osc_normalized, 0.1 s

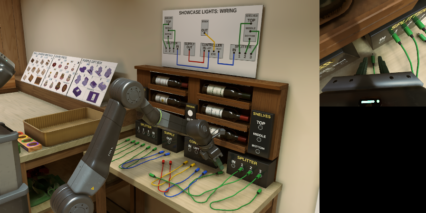R 690 -195 827, 47 -23 -85, -43 -90 0, 30. Base. Camera -347 -797 1414, 70 66 -26, 69 -72 1

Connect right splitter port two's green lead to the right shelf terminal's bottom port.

[-0.002, -0.002, -0.045, 0.000, 0.000, 0.000, 0.45, 0.000, 0.000, 0.000]
